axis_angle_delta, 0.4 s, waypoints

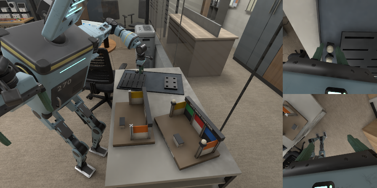R 378 -353 394, 0 1 -100, 0 -100 -1, 110. L 275 582 25, 0 0 -100, 8 -100 0, 39. Base. Camera 751 -457 699, -32 70 -63, 91 42 1

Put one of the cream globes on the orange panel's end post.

right position: 0.0 0.1 -0.1; rotation: -0.89 0.46 -0.05 0.5
left position: 0.0 0.0 0.0; rotation: 0.20 -0.10 -0.97 0.7; gripper: 0.0
base: 0.0 0.0 0.0
